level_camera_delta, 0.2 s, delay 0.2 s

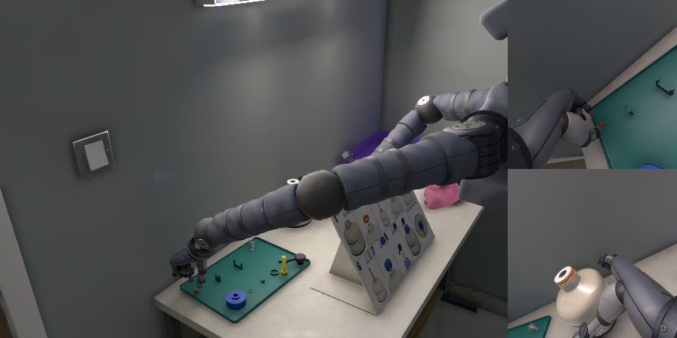R 123 689 1350, -83 39 -41, -44 0 90, 96, tips 15 -30 113, 21 123 113, 4 123 114, -13 124 110, -29 119 91. L -197 731 962, 0 100 0, 72 0 -69, 10, tips 15 -29 124, 16 -65 125, 6 -44 74, -10 -41 66, -21 -39 59. Base. Camera 775, -2 40 92, 100 6 0

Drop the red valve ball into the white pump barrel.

R500500500t500500500i500500500m500500500r500501499l500501498 L500520500500500500501t500500500i500500500m500500499r500500500l500500500 B500500500
